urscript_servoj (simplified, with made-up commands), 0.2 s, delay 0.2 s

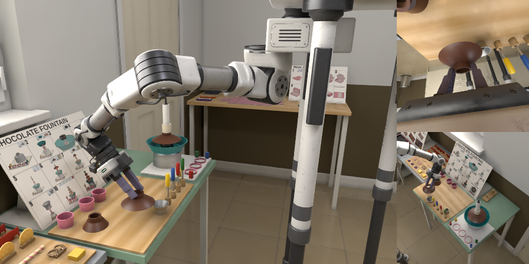R joints -58 101 123 96 60 91 -27, 592 154 111, -63 -1 -78, 3 -100 -1, 37. Torso joints 674. Base. Camera 176 947 562, 26 -92 -29, -96 -27 0
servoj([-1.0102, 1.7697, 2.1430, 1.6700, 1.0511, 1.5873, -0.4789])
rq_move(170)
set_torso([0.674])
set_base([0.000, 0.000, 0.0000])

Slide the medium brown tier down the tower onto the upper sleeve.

servoj([-1.0145, 1.7740, 2.1358, 1.6716, 1.0352, 1.5918, -0.4843])
rq_move(199)
set_base([0.000, 0.000, 0.0001])
